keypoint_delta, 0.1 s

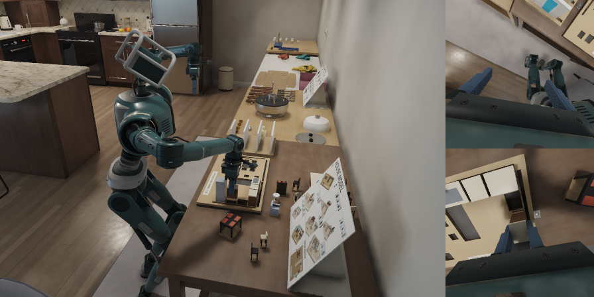R 51 769 1136, 0 100 0, -21 0 -98, 29. L -146 533 1762, 0 100 0, 6 0 -100, 110. Base. Camera 855, 1 46 89, 100 -1 0

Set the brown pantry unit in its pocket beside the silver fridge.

R497510502498500495501500506 L500500500 B500500500
